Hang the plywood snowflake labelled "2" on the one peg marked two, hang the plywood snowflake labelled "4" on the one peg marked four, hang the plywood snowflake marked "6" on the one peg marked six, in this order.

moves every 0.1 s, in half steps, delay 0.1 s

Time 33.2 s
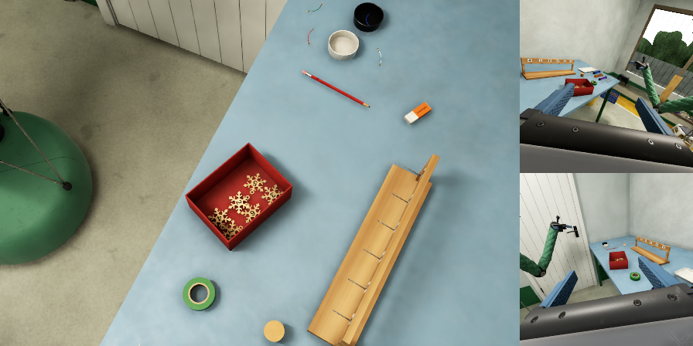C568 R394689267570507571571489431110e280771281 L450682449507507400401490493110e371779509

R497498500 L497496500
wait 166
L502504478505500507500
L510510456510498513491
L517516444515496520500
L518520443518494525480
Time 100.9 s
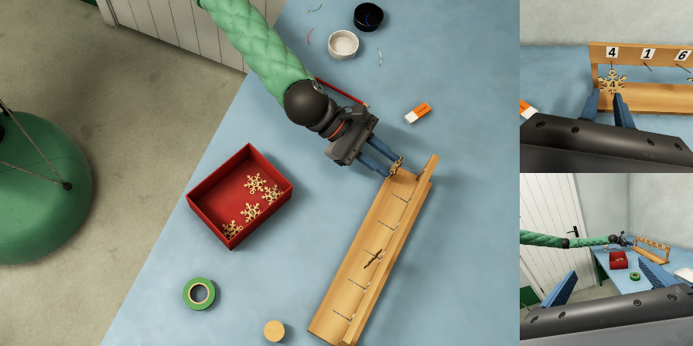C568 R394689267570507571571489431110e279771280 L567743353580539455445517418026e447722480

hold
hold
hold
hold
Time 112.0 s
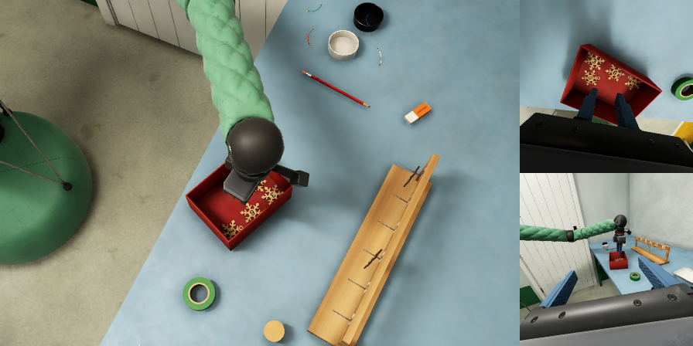C568 R394689267570507571571489431110e279771280 L493736340490599507447500415033e457702455

L470518496510498516500e507474469
L480522499505498512500e505482475
L490524500e502490481
L497518503500500503500e501494486
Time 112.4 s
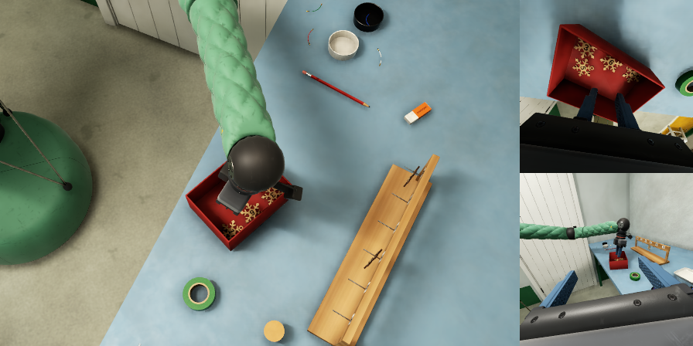C568 R394689267570507571571489431110e279771280 L488741338480597512449500414033e458697452

L499508502
L499500502
hold
hold
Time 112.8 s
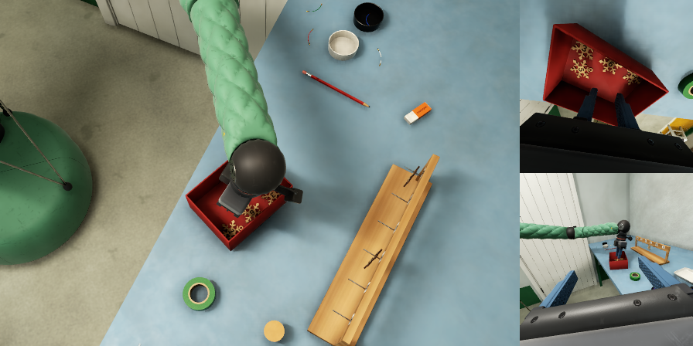C568 R394689267570507571571489431110e279771280 L488743338479597513448500414033e459696452

hold
hold
hold
hold
hold
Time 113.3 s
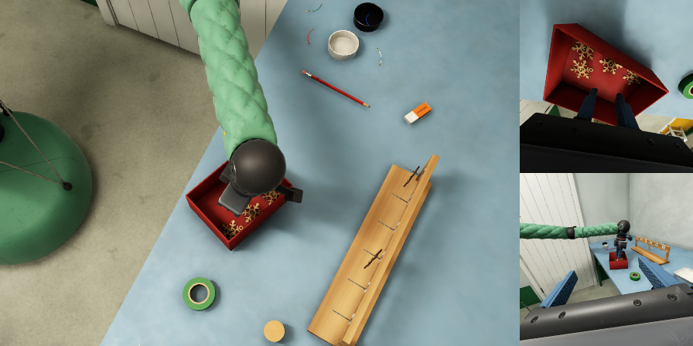C568 R394689267570507571571489431110e279771280 L488743338479597513448500414033e459696452

L499498502
hold
hold
hold
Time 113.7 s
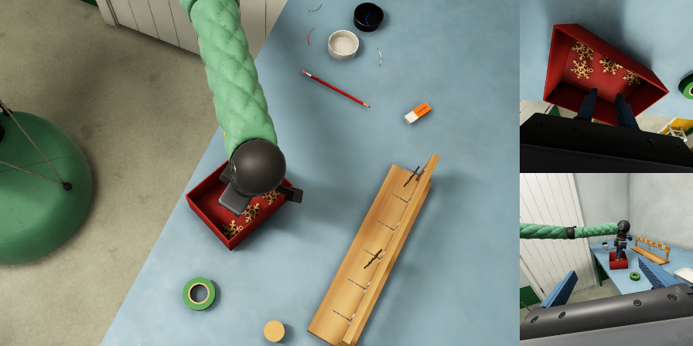C568 R394689267570507571571489431110e279771280 L488743338479597513448500414033e459696452

hold
hold
hold
hold
hold
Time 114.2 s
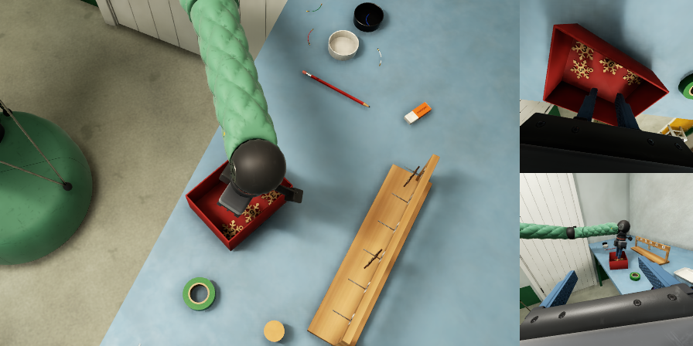C568 R394689267570507571571489431110e279771280 L488743338479597513448500414033e459696452

hold
hold
hold
hold
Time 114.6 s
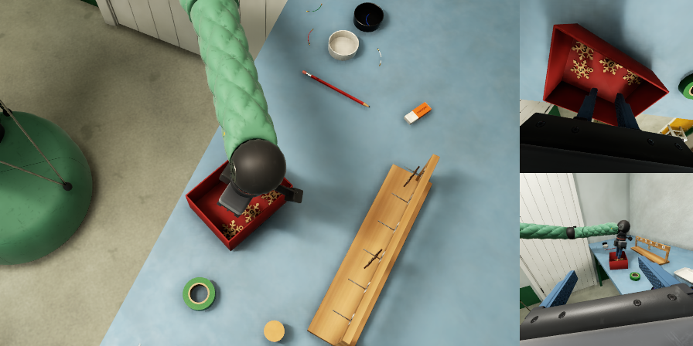C568 R394689267570507571571489431110e279771280 L488743338479597513448500414033e459696452

hold
hold
hold
hold
hold
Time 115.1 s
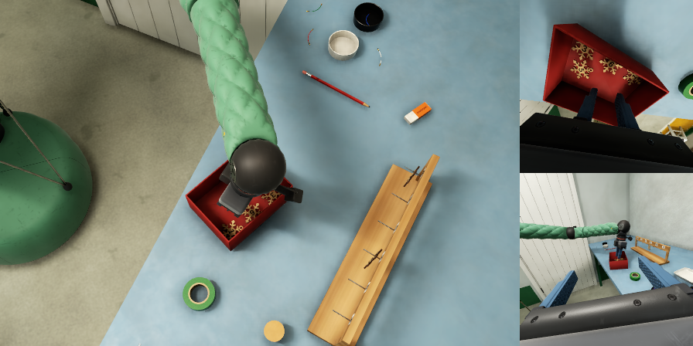C568 R394689267570507571571489431110e279771280 L488743338479597513448500414033e459696452

hold
hold
hold
hold
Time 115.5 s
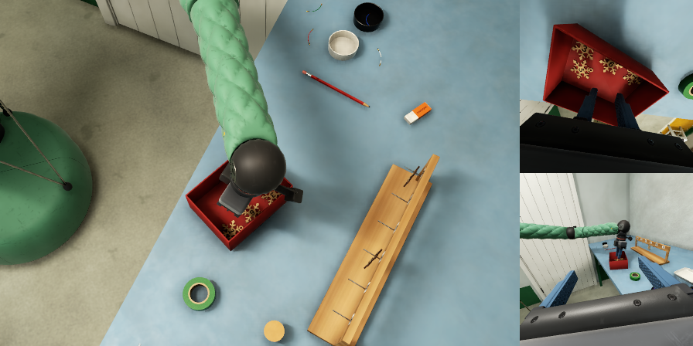C568 R394689267570507571571489431110e279771280 L488743338479597513448500414033e459696452

hold
hold
hold
hold
hold
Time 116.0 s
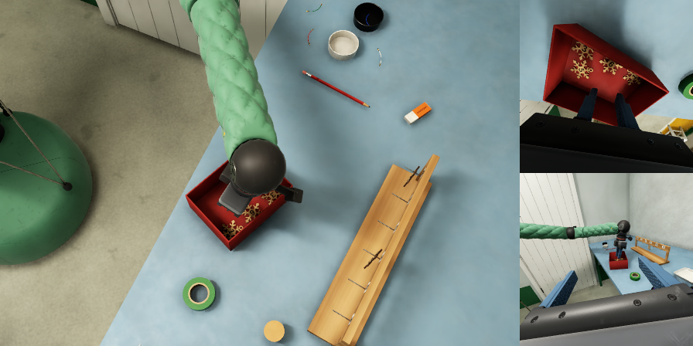C568 R394689267570507571571489431110e279771280 L488743338479597513448500414033e459696452

hold
hold
hold
hold
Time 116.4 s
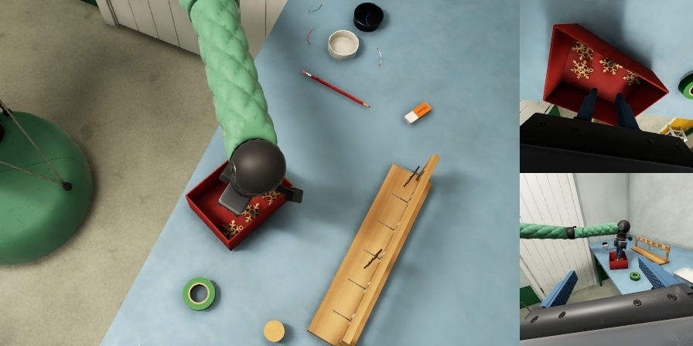C568 R394689267570507571571489431110e279771280 L488743338479597513448500414033e459696452

hold
hold
hold
hold
hold
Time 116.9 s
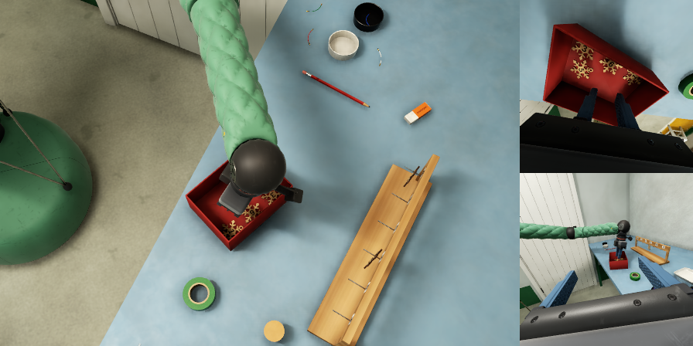C568 R394689267570507571571489431110e279771280 L488743338479597513448500414033e459696452

hold
hold
hold
hold
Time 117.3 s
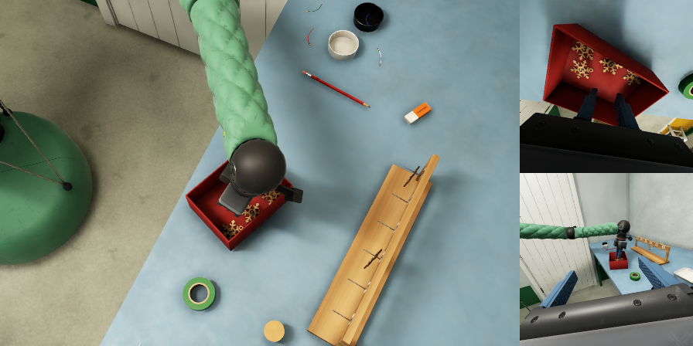C568 R394689267570507571571489431110e279771280 L488743338479597513448500414033e459696452

hold
hold
hold
L506510499
L512524495
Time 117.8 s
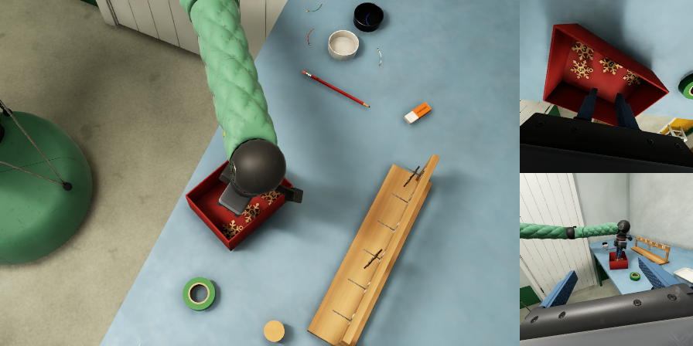C568 R394689267570507571571489431110e279771280 L488743338480597513448500414033e459696452

L512534495
L508536496500498500500
L501534498
L499526502500500500500
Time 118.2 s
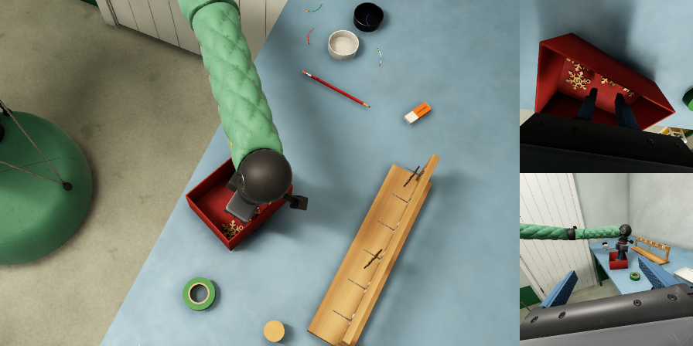C568 R394689267570507571571489431110e279771280 L491751337479597513449500414033e458698450

L499518502
L499512502
L497510500
L499508502
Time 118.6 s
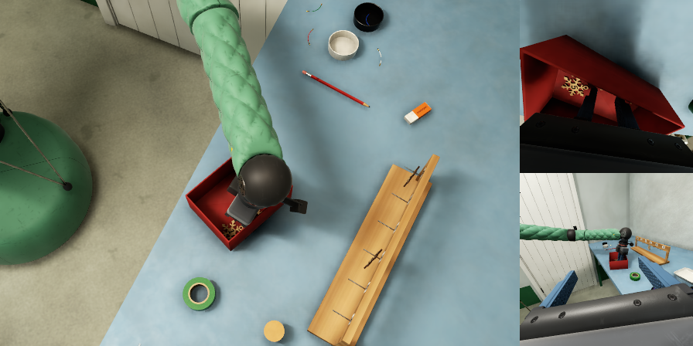C568 R394689267570507571571489431110e279771280 L491755337479597513449500414033e457700449

L499506502
L499504502
hold
hold
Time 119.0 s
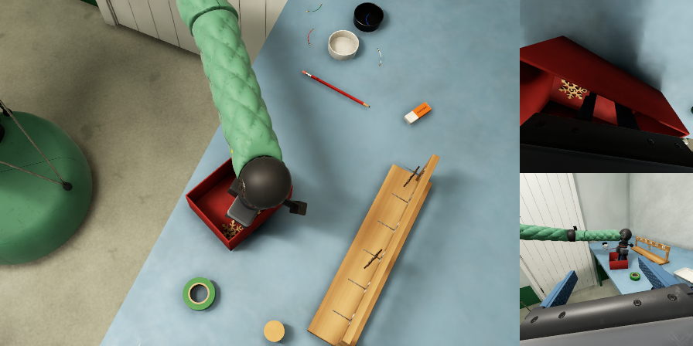C568 R394689267570507571571489431110e279771280 L491757337479597513449500414033e457701449

L499498502500500500496
hold
L499498502500500500496
L499498502500500500496
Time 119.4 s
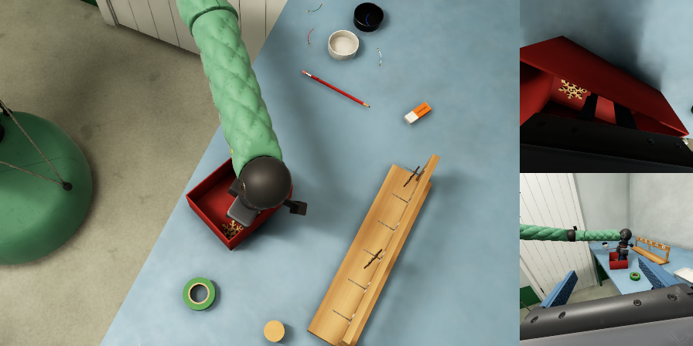C568 R394689267570507571571489431110e279771280 L491757337479597513449500414028e457701449

hold
L499498502500500500496
hold
hold
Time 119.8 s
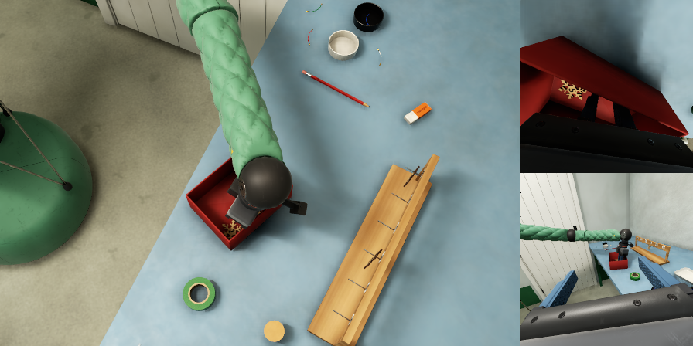C568 R394689267570507571571489431110e279771280 L491757337479597513449500414026e457701449

L499496502
L499492502
L499482502
L499468502
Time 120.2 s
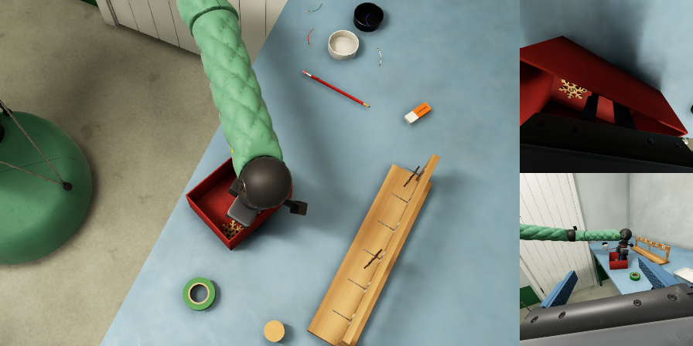C568 R394689267570507571571489431110e279771280 L491756337479597513449500414026e457701449

L497454500
L497442500
L499432502e509466486
L499430502e513448487
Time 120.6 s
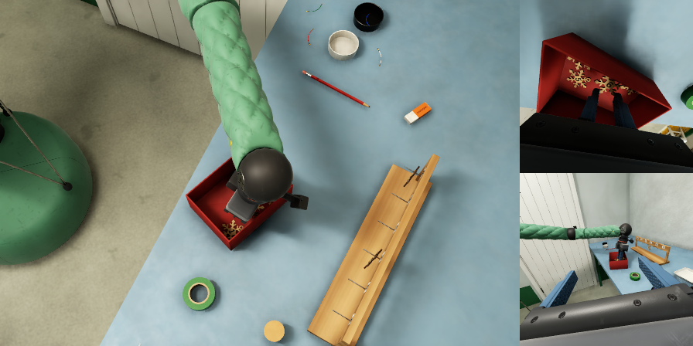C568 R394689267570507571571489431110e279771280 L491747337479597513449500414026e458697450

L499436502e510452488
L499450502e507464485
L499468502e504474485
hold
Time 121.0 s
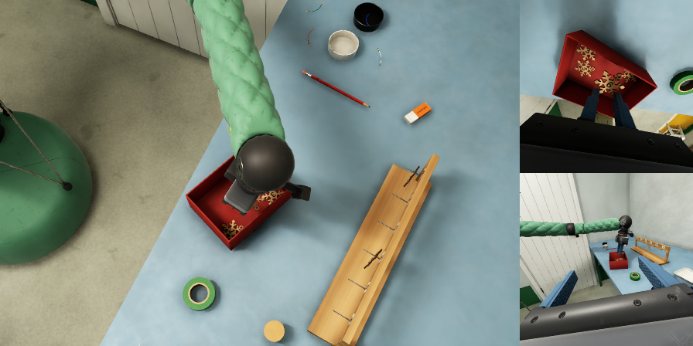C568 R394689267570507571571489431110e279771280 L491735337479597513449500414026e461687450

hold
hold
hold
hold
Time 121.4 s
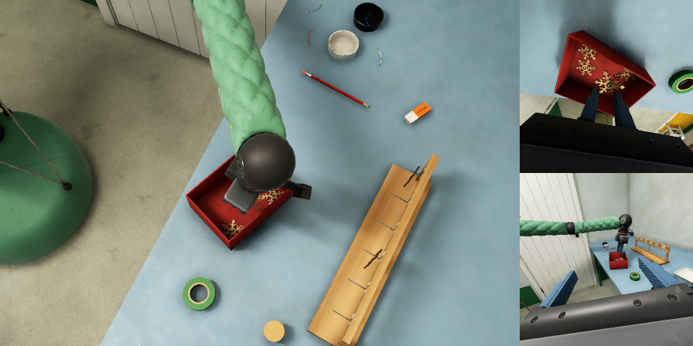C568 R394689267570507571571489431110e279771280 L491735337479597513449500414026e461685451

hold
hold
hold
hold
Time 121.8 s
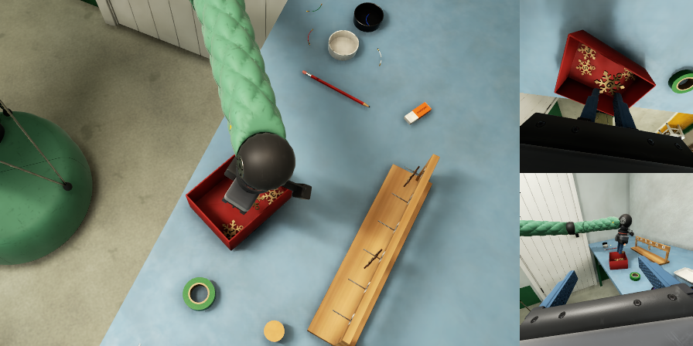C568 R394689267570507571571489431110e279771280 L491735337479597513449500414026e461685451

hold
hold
hold
hold
hold
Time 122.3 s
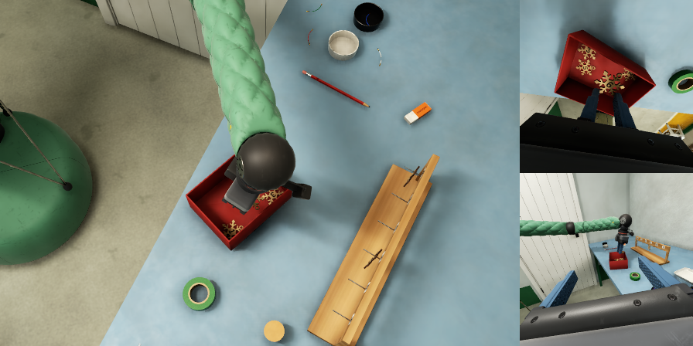C568 R394689267570507571571489431110e279771280 L491735337479597513449500414026e461685451

hold
hold
hold
hold
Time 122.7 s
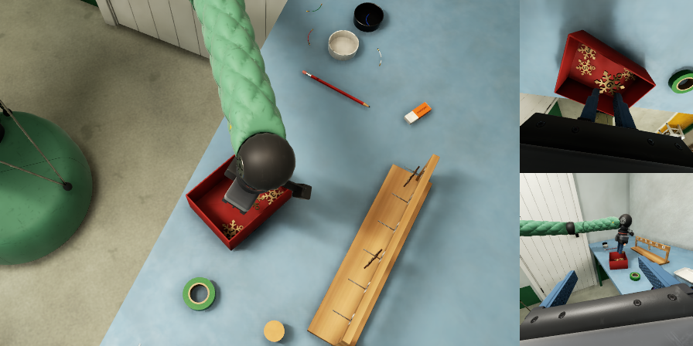C568 R394689267570507571571489431110e279771280 L491735337479597513449500414026e461685451

hold
hold
hold
hold
hold
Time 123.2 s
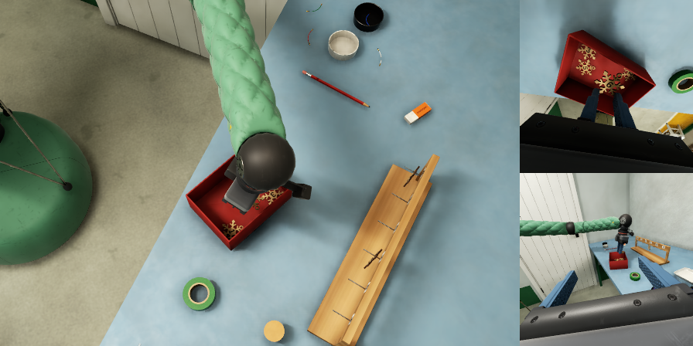C568 R394689267570507571571489431110e279771280 L491735337479597513449500414026e461685451

hold
hold
hold
hold
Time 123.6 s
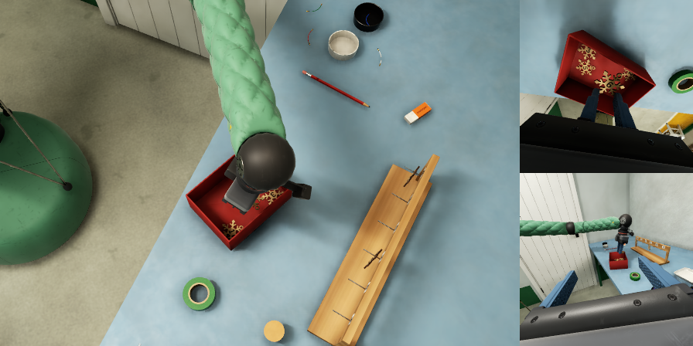C568 R394689267570507571571489431110e279771280 L491735337479597513449500414026e461685451

hold
hold
hold
hold
hold
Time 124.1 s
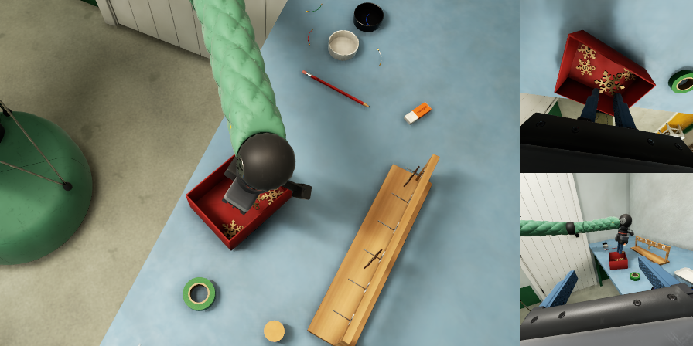C568 R394689267570507571571489431110e279771280 L491735337479597513449500414026e461685451

hold
hold
hold
hold
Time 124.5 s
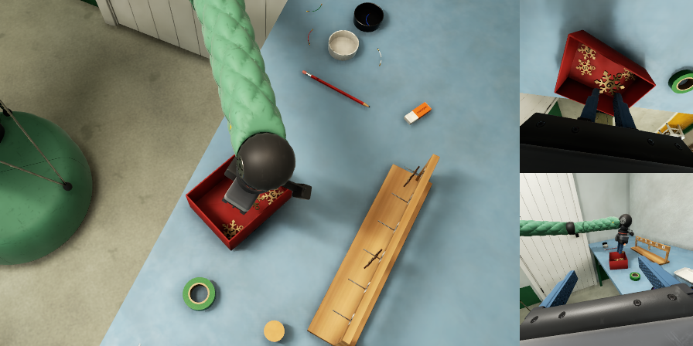C568 R394689267570507571571489431110e279771280 L491735337479597513449500414026e461685451

hold
hold
hold
hold
hold
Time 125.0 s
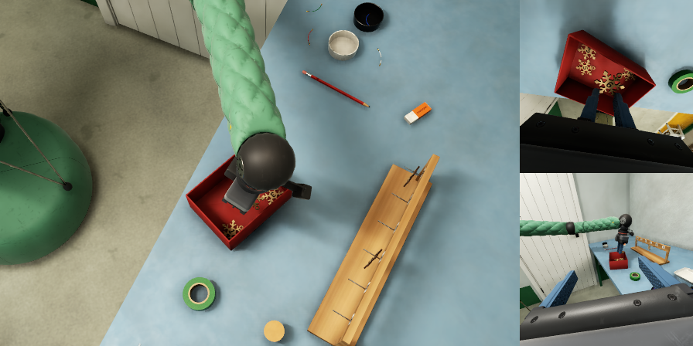C568 R394689267570507571571489431110e279771280 L491735337479597513449500414026e461685451

hold
hold
hold
hold
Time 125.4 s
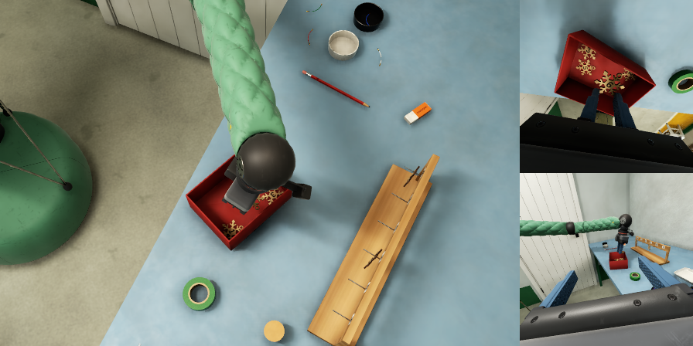C568 R394689267570507571571489431110e279771280 L491735337479597513449500414026e461685451

hold
hold
L506482499496498492500
L515470497493496484500
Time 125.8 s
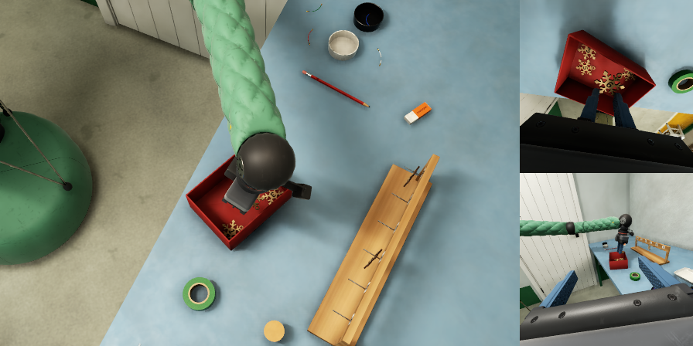C568 R394689267570507571571489431110e279771280 L491735337479597513449500414026e461685451

L527472496488494477500
L532486495485494475500
L541496495483492470500
L546500494481492469500
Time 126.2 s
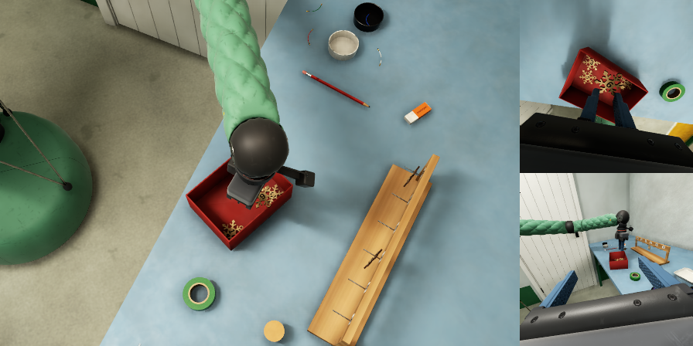C568 R393689267570507571571489431110e279771280 L497730336495600503453501412026e462683455

L548504492481490466500
L549508494481490466500
L549508494480492468500
L549510494478492469500
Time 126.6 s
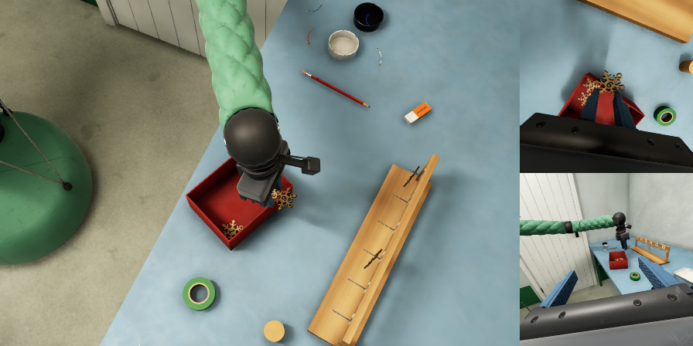C568 R394689267570507571571489431110e279771280 L508732334519598490459499409026e461683461

L549508494477492468500
L552510493477492468500
L552512491477492468500
L552512491478492469500
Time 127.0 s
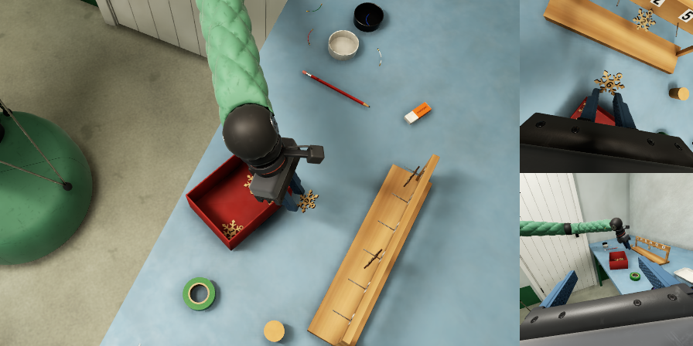C568 R394689267570507571571489431110e279771280 L519735332540589477463493407026e461687467

L552512491477492471500
R497498500 L553510492476494470500
L552510491476494470500
L550510489477494471500
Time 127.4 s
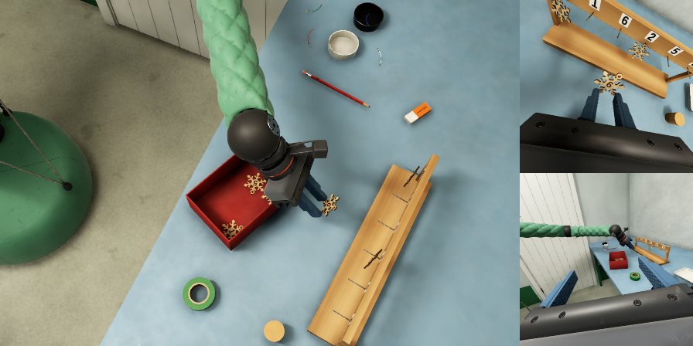C568 R394689267570507571571489431110e279771280 L530738330559573466466485407026e459692470

L546510488478494474500e491536485
L546508488479496475500e492534481
L540506489482496478500
L537504489484498482500
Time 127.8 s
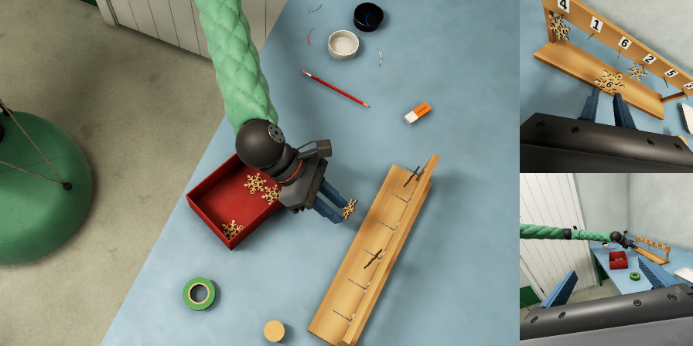C568 R394689267570507571571489431110e279771280 L541740328572556459465477409026e457699470

L528502492487498487500
L519502490492498491500e503502468
L514500486494500492500e519446467
L518496491495500493500e523426469
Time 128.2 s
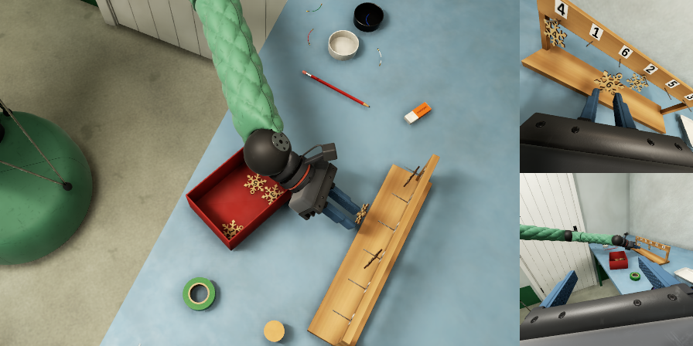C568 R394689267570507571571489431110e279771280 L546742325577546455465473411026e456703467

L521496497e514456467
L513500497
L504500498
hold
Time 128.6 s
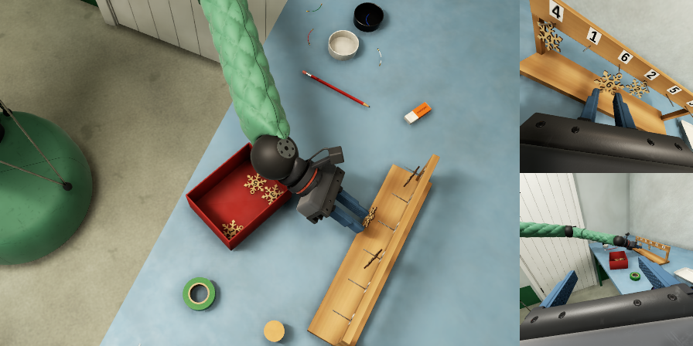C568 R394689267570507571571489431110e279771280 L550742324578544455464472411026e460692464

hold
L499496502
hold
hold
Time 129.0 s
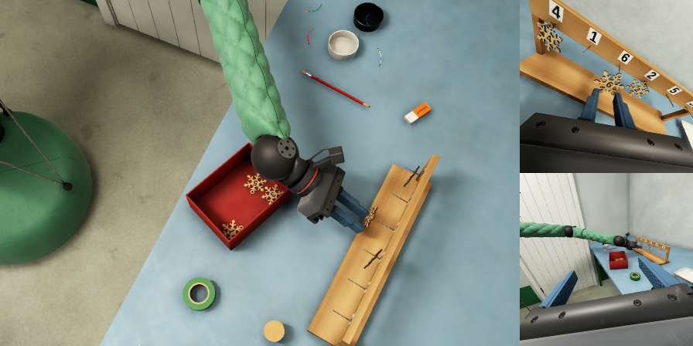C568 R394689267570507571571489431110e279771280 L550742324578544455464472411026e460692464

L497496500
hold
hold
hold
hold
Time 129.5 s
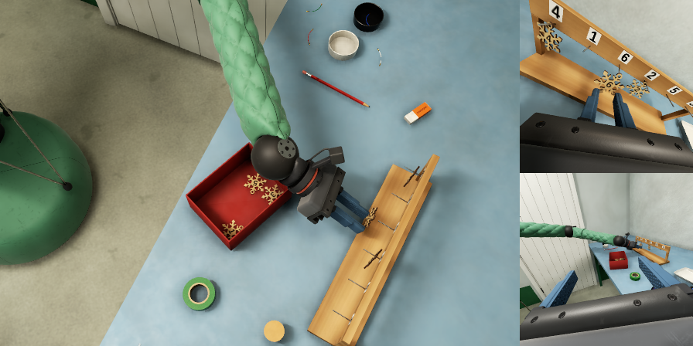C568 R394689267570507571571489431110e279771280 L550742324578544455464472411026e460692464

hold
hold
hold
hold
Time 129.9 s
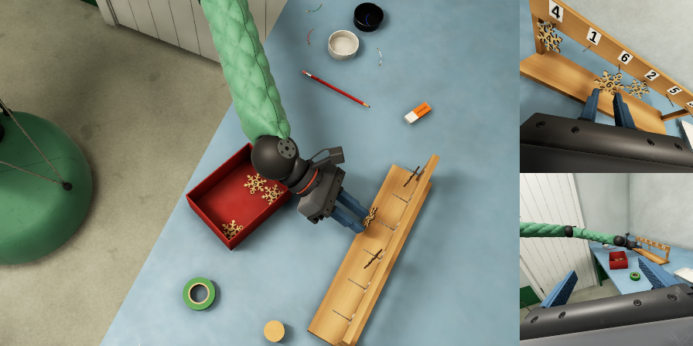C568 R394689267570507571571489431110e279771280 L550742324578544455464472411026e460692464

hold
hold
hold
hold
hold
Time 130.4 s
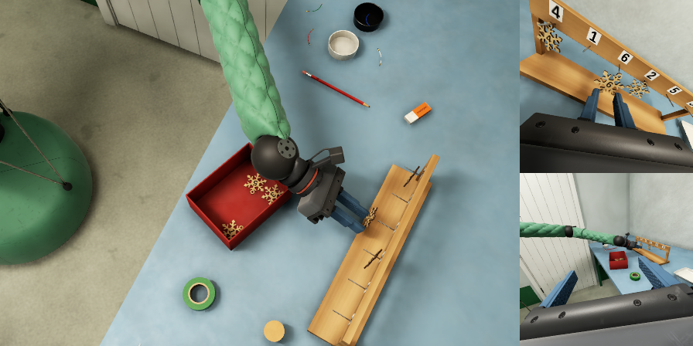C568 R394689267570507571571489431110e279771280 L550742324578544455464472411026e460692464

hold
hold
hold
hold
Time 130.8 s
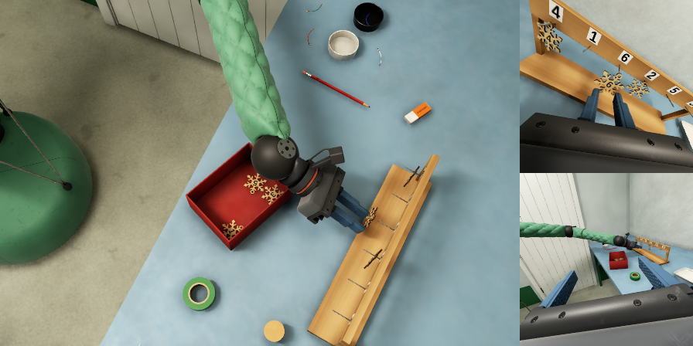C568 R394689267570507571571489431110e279771280 L550742324578544455464472411026e460692464

hold
hold
hold
hold
hold
